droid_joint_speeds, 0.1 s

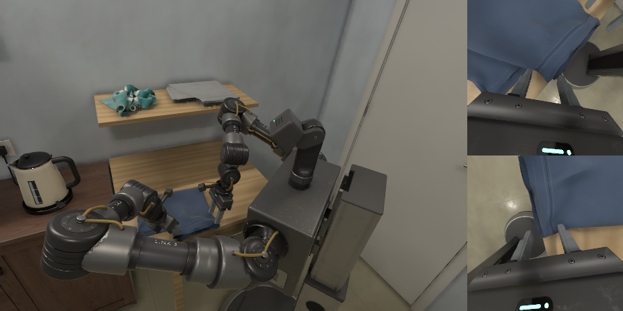R joints 110 0 -93 134 -71 -2 -11, 334 14 868, 13 20 -97, 84 -54 0, 50. L joints 117 41 -120 127 -42 14 -97, 429 155 868, -3 -45 -89, -100 8 0, 51. Torso joints 590. Base. Camera -48 624 1623, 39 -74 -54, -86 -50 7

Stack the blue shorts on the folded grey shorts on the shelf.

[0.18, 0.10, 0.17, 0.05, 0.01, 0.25, 0.04, 0.54, 0.29, -0.01, -0.13, -0.04, 0.07, 0.24, 0.05, 0.54, -0.010, 0.000, 0.000, 0.00]
